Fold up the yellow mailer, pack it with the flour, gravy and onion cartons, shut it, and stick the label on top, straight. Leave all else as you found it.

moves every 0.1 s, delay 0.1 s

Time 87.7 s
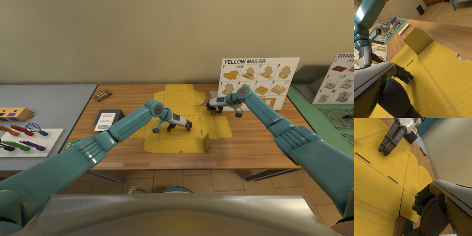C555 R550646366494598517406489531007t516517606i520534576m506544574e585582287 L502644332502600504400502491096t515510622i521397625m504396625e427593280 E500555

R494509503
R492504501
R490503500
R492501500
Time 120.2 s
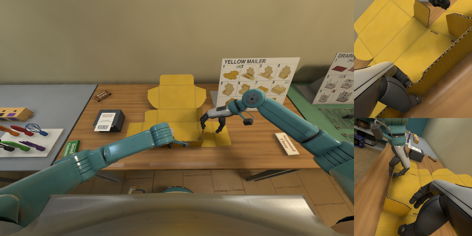C555 R541624323491597478412502547051t515514625i521579625m504579626e612578267 L490642308500597475500475403000t515462623i519450624m504449623e421598272 E500555

R515500503507519499500
R514501502507519498500
R512503502506519498500 Lt502471486i500516492m500507497
R510505501506518499500
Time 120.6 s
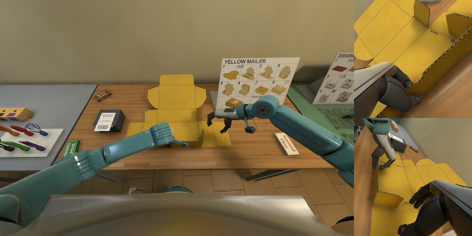C555 R547624324489599489425499567051t515514625i521580625m504579626e617576260 L490642308500597475500475403000t515462623i519450624m504449623e421598272 E500555

R508507501506518499500 Li500515493
R506509500506519499500 L500507498i498513494m501506497
R505511500506519498500
R504511500507519498500 Li500516492
